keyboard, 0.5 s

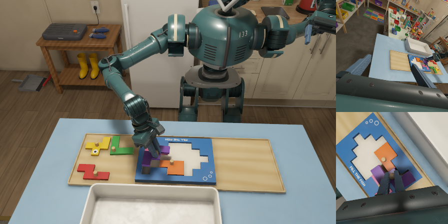R -43 752 571, 31 94 -17, -46 -1 -89, 13. L 573 462 840, -25 50 -83, -97 -17 19, 110. Base. Camera 847, 0 69 72, 100 0 0

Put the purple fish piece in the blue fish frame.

R> a7 f7 q2 x13
